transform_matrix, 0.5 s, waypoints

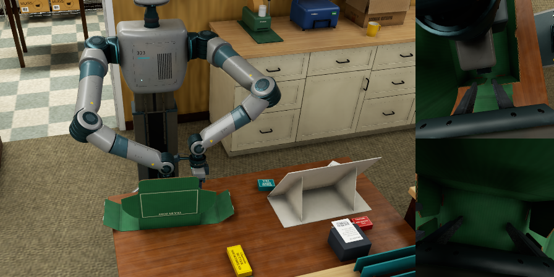R 538 -8 15, 0 0 -100, -3 -100 0, 128. L 556 119 85, 13 0 -99, -99 6 -13, 44. Base. Camera 1879 -125 1339, -80 17 -58, 19 98 2
right matrix: 0.999 -0.033 0.004 0.538 -0.033 -0.999 0.000 -0.008 0.004 0.000 -1.000 0.015; gripper: 0.128
left matrix: -0.057 -0.990 0.126 0.556 -0.998 0.057 -0.003 0.119 -0.004 -0.126 -0.992 0.085; gripper: 0.044
base: 0.000 0.000 0.000

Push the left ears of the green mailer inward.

right matrix: 0.999 -0.036 0.004 0.538 -0.036 -0.999 -0.003 -0.010 0.004 0.002 -1.000 0.006
left matrix: -0.059 -0.975 0.216 0.552 -0.998 0.058 -0.008 0.121 -0.004 -0.216 -0.976 0.072; gripper: 0.041
